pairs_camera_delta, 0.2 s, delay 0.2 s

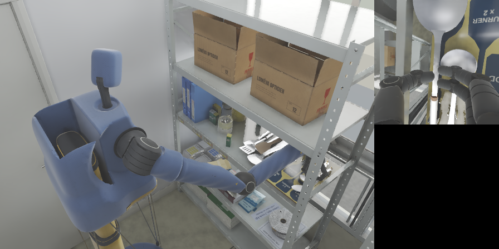R 744 318 1697, 9 96 27, -57 -17 80, 5, tips 0 -16 159, 15 11 161, -15 12 160. Base. Camera 2371, -3 -79 -62

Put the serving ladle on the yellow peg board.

position x=+0 y=+8 z=+6 rotation rx=+0.5 ry=+1.5 rz=-1.9 grip=-5 thumb thumb_x=+0 thumb_y=+9 thumb_z=-6 index index_x=+0 index_y=-8 index_z=-5 middle middle_x=+0 middle_y=-7 middle_z=-4 | base forward=+0 left=+0 turn_left=+0.0
